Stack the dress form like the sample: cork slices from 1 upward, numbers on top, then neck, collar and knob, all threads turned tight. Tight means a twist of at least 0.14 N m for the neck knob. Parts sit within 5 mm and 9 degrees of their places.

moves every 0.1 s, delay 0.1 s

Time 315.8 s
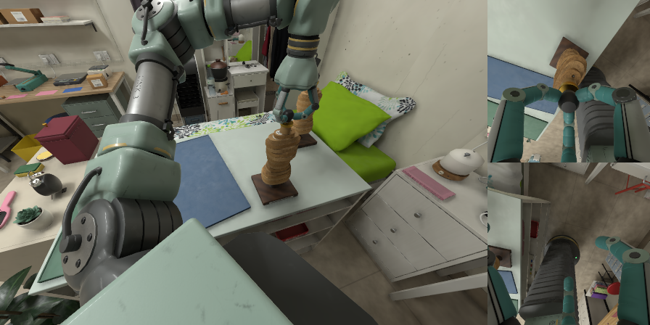C545 R640549285500600500503500400131t500388626i547527646m453527646e615505220 L529558350500600500595500469022t500519631i517489631m484491631e460513352 E543545

L499498499500564500500
L500498499500564500500
L500498498500564500500
L500498499500565500500
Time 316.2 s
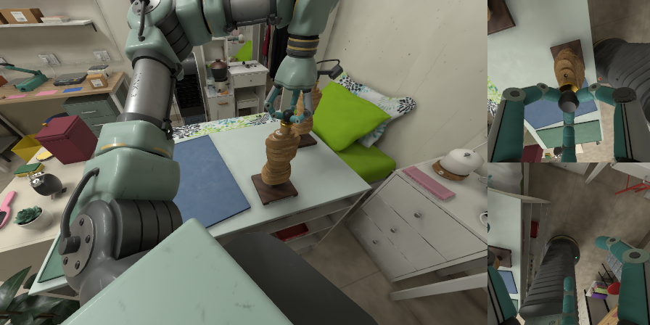C545 R640549285500600500503500400131t500388626i547527646m453527646e615505220 L529558350500600500545500411022t500519631i517490631m484491631e460511351 E543545

L499498499500565500500
L500498498500564500500
L500498498500552500500
L499498498500531500500
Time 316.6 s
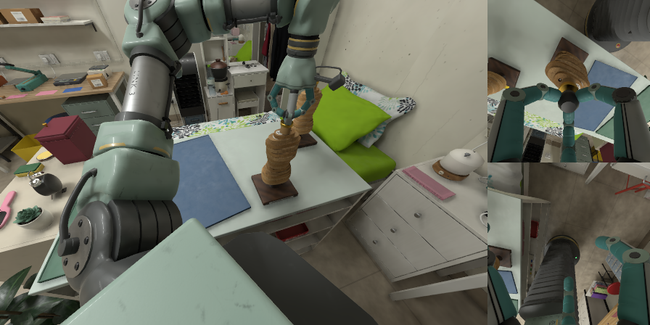C545 R640549285500600500503500400131t500388626i547527646m453527646e615505220 L529558350500600500468500405022t500519631i517490631m484491631e460509350 E543545

L499497498500513500500
hold
hold
hold
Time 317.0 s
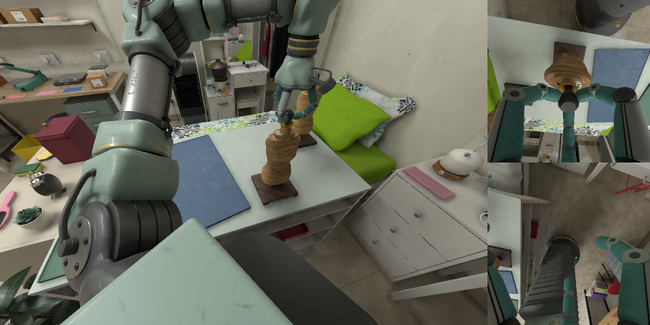C545 R640549285500600500503500400131t500388626i547527646m453527646e615505220 L529558350500600499443499418022t500519631i517490631m484491631e459509349 E543545

hold
Lt500488492i483511487m518509487
Lt500496498i493504497m507503497
Lt500501500i500500501m500500501
L500498498t500502500i501499500m499499500
Lt500503499i502499499m498499499
Lt500504500i503499499m497499499
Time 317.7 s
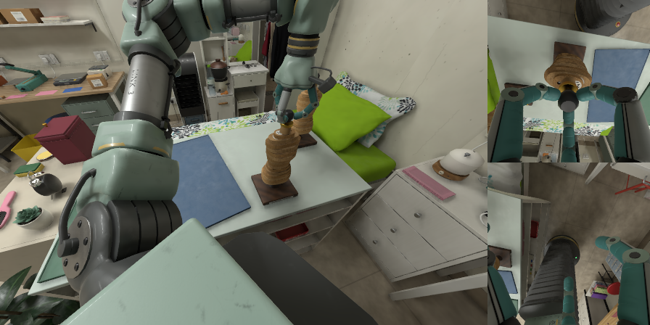C545 R640549285500600500503500400131t500388626i547527646m453527646e615505220 L529558350500600499443500418027t500521631i519488633m482489633e459508349 E543545

Lt500503500m498499499
hold
Lm499499500
Lt500501501m498499501
L499499499500496500500i501500501m498499501
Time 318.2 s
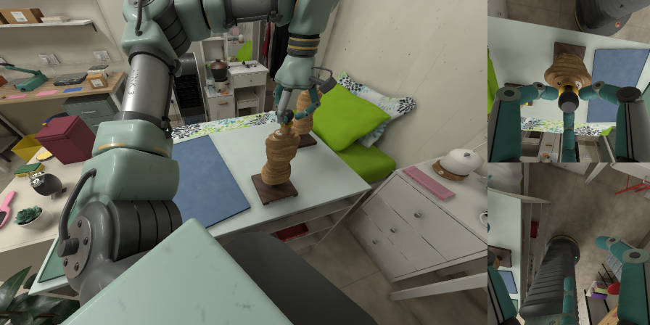C545 R640549285500600500503500400131t500388626i547527646m453527646e615505220 L530558350500600499443499418033t500525631i521487632m479488631e460508350 E543545

L499499499500478500500t500501501
L499499499500457500500
L499499499500442500500i501500500
L499499499500437500500
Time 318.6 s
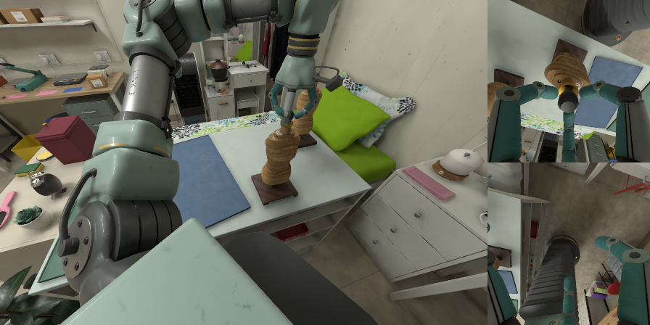C545 R640549285500600500503500400131t500388626i547527646m453527646e615505220 L530558350500600499472499404035t500526632i522487633m478487632e460509350 E543545

L499499499500436500500
L499498498500436500500
L500499499501436500500
L500499499501436500500
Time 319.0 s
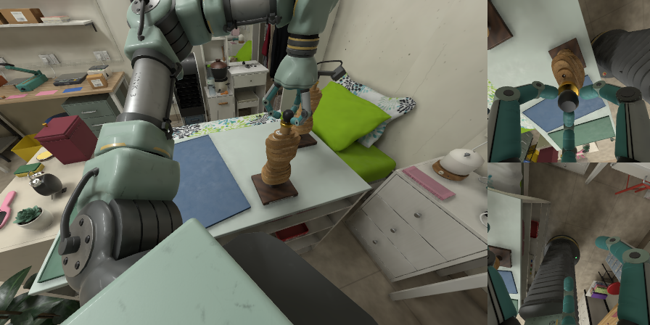C545 R640549285500600500503500400131t500388626i547527646m453527646e615505220 L529558350500600499548499412036t500526632i523487632m478487632e460511351 E543545

L500499499500436500500
L499499498500436500500
L499498499500436500500
L499499498500436500500
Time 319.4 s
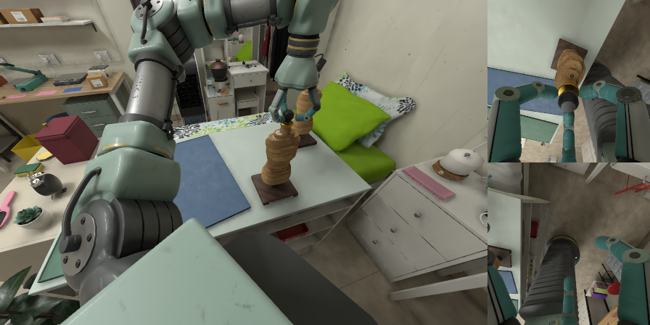C545 R640549285500600500503500400131t500388626i547527646m453527646e615505220 L530558350500600500596500472036t500526632i523487632m478487632e460512352 E543545

L500499499500436500500
L500499499500436500500
L499499499500436500500
L499499499500436500500
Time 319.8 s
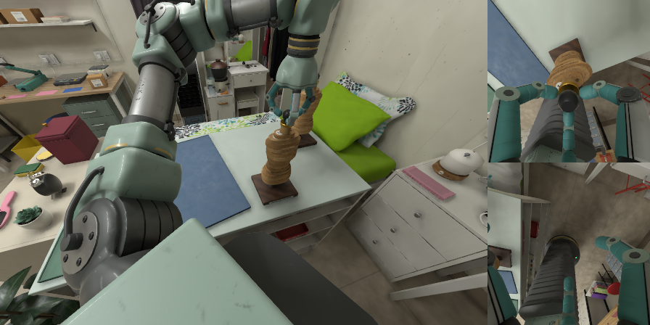C545 R640549285500600500503500400131t500388626i547527646m453527646e615505220 L530558350500600500587500549036t500526632i523487632m478487632e461514353 E543545

L499498499500436500500
L500498499500436500500
L500499499500436500500
L500499499500436500500
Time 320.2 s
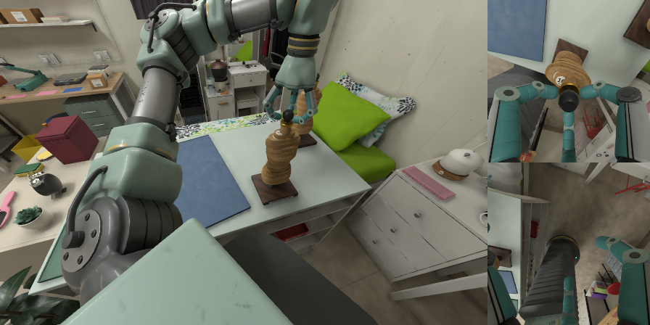C545 R640549285500600500503500400131t500388626i547527646m453527646e615505220 L530558350500600500527500596036t500526632i523487632m478487632e461517354 E543545

L499499499500436500500
L499499499500436500500e507512505
L499499499500436500500
L499499499500436500500
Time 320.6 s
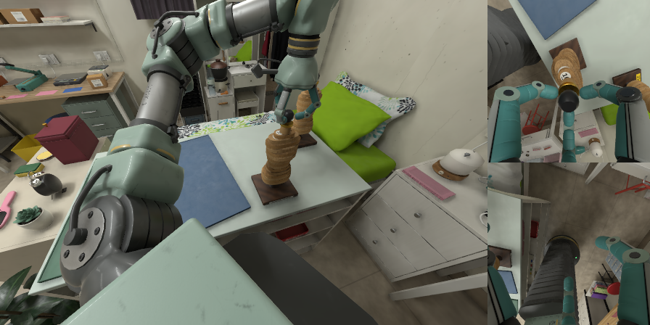C545 R640549285500600500503500400131t500388626i547527646m453527646e615505220 L530558350500600500451500587036t500526632i523487632m478487632e463520355 E543545

L499499499500436500500
L499499499500436500500
L499499498500436500500
L499499498500440500500
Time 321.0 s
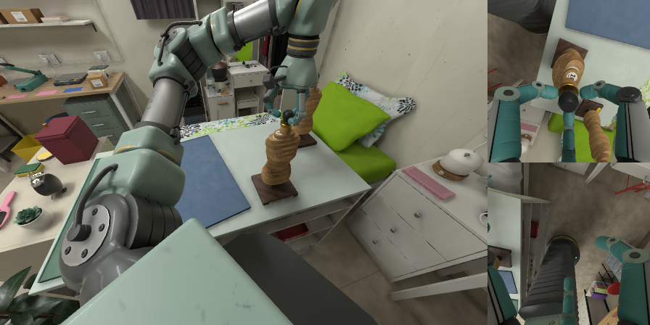C545 R640549285500600500503500400131t500388626i547527646m453527646e615505220 L529558350500600500404500526036t500526632i523487632m478487632e464524356 E543545

L500499498500458500500
hold
L500498499500494500500
hold
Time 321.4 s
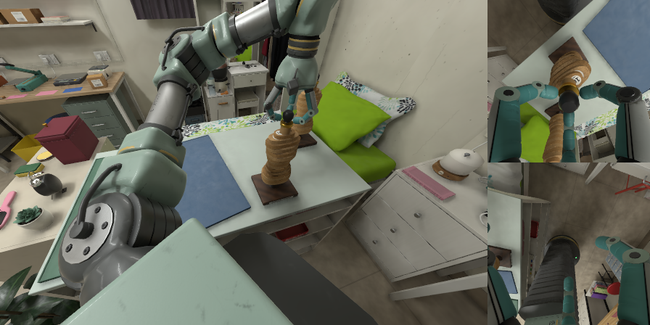C545 R640549285500600500503500400131t500388626i547527646m453527646e615505220 L530558350500600500402500480036t500526632i523487632m478487632e465527357 E543545

hold
Lt500496500i496502500m503502500
L499499499t500495500m504502500
Li496502500
Lt500497500i496502500m504502500
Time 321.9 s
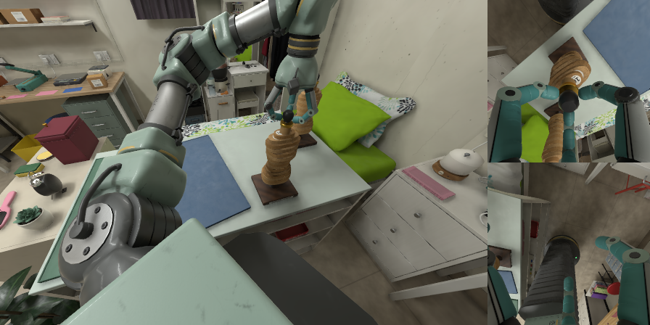C545 R640549285500600500503500400131t500388626i547527646m453527646e615505220 L530558350500600500402500480031t500523632i520488633m479488632e465526357 E543545

Lt500502500i496502500m504502500
Lt500499498i495503497m504503497
Lt500490494i485508489m514508490
Lt500482489i477513480m523513481
L499498499500504500500t500482488i475514477m524514478
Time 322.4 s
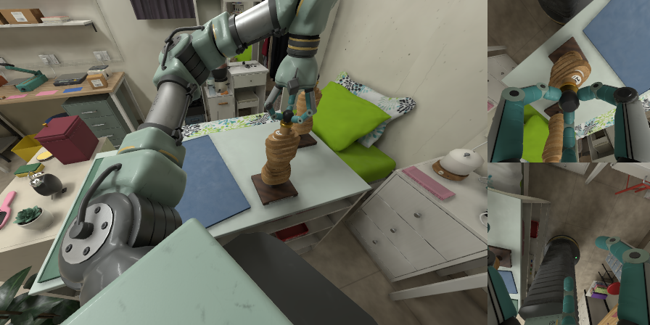C545 R640549285500600500503500400131t500388626i547527646m453527646e615505220 L530558350500600500402500480025t500521631i518490632m482490632e465526357 E543545

L499498499500522500500t500483489i476514479m524513480
L499498498500543500500m523513480
L499497498500558500500
L499498499500563500500
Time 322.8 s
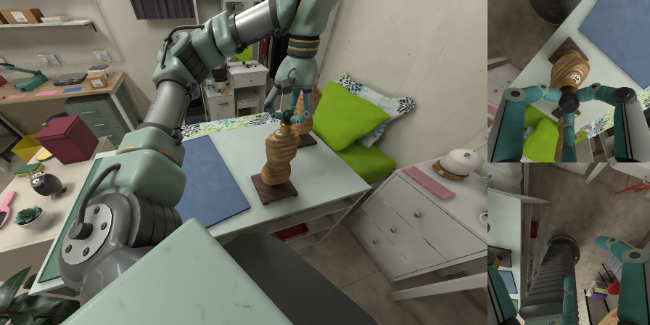C545 R640549285500600500503500400131t500388626i547527646m453527646e615505220 L529558350499600500400499502022t500520631i517490631m483491631e465525357 E543545

L499498499500564500500
L499498499500564500500
L499498499500564500500
L499498499500564500500i477514480m523512481
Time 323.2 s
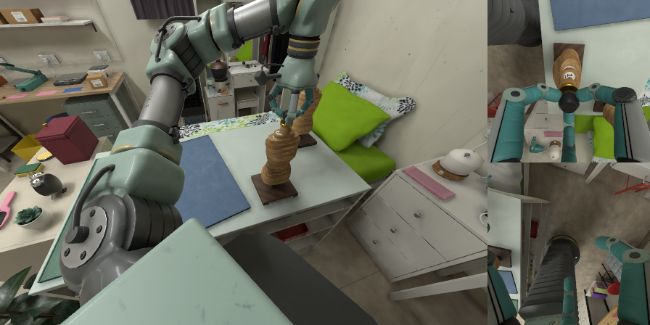C545 R640549285500600500503500400131t500388626i547527646m453527646e615505220 L529559350499600500430499572022t500520631i516490631m483491631e463521356 E543545

L499498499500564500500
L499498499500564500500
L499498498500564500500
L500498498500564500500
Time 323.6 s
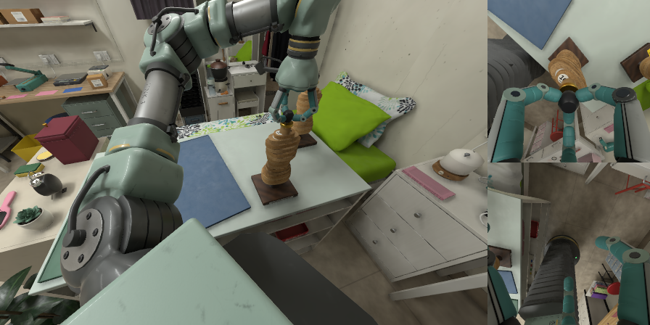C545 R640549285500600500503500400131t500388626i547527646m453527646e615505220 L529559350499600501502499600022t500519631i516490631m483491631e462518354 E543545

L499498498500564500500
L499498498500564500500
L499498498500564500500
L499498498500564500500t500484490i478514481
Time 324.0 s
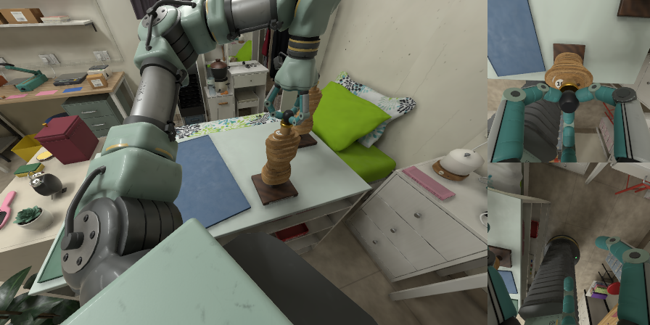C545 R640549285500600500503500400131t500388626i547527646m453527646e615505220 L530559350500600501572499569022t500520631i517490631m483491631e461515353 E543545

L499498498500564500500
L499498498500564500500
L499498498500564500500
L499498499500564500500
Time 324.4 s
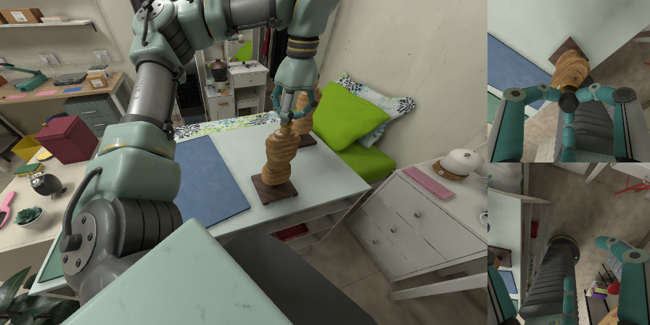C545 R640549285500600500503500400131t500388626i547527646m453527646e615505220 L529559350500600500600500498022t500520631i517490631m484491631e460513352 E543545

L499498498500564500500
L499498498500564500500
L499498498500564500500
L499498498500564500500
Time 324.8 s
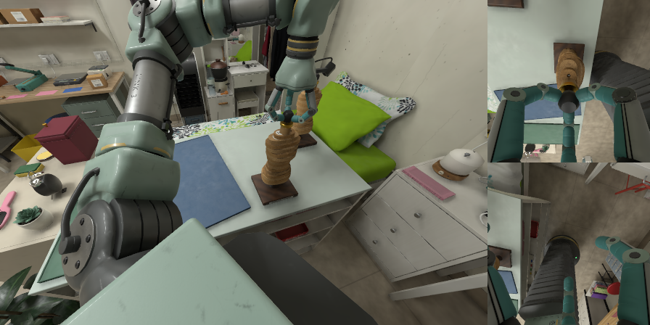C545 R640549285500600500503500400131t500388626i547527646m453527646e615505220 L529559350501600500569500428022t500520631i517490631m484490631e459511351 E543545

L499498498500564500500
L499498498500564500500
L499498498500564500500
L499498498500561500500
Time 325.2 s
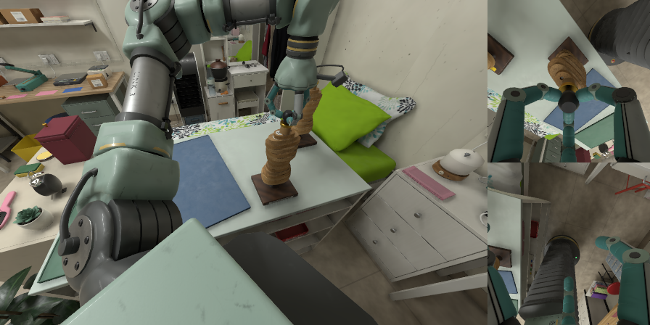C545 R640549285500600500503500400131t500388626i547527646m453527646e615505220 L529559350500600499498499400022t500519631i517490631m484490631e459510350 E543545

L499498498501543500500t500484489m523511482
hold
hold
hold
